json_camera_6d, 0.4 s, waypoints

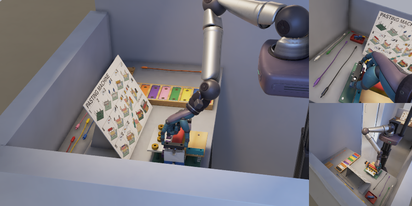R 74 148 1656, -6 98 18, -98 -9 18, 47, tips 15 4 125, 15 89 125, 7 45 63, -10 42 57, -22 41 51. Base. Camera 1156, -3 -84 -54
{"arm": {"position": [0.074, 0.148, 1.656], "rotation": [-0.197, 0.161, -0.967, -0.979, -0.089, 0.184], "gripper": 0.047, "thumb": [0.015, 0.004, 0.125], "index": [0.015, 0.089, 0.125], "middle": [0.007, 0.045, 0.063], "ring": [-0.010, 0.042, 0.057], "little": [-0.022, 0.041, 0.051]}, "base": [0.000, 0.000, 0.000]}

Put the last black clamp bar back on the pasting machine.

{"arm": {"position": [0.075, 0.163, 1.666], "rotation": [-0.197, 0.161, -0.967, -0.979, -0.089, 0.185], "gripper": 0.032, "thumb": [0.016, 0.033, 0.122], "index": [0.017, 0.060, 0.122], "middle": [0.007, 0.045, 0.063], "ring": [-0.011, 0.042, 0.056], "little": [-0.021, 0.040, 0.052]}, "base": [0.000, 0.000, 0.000]}
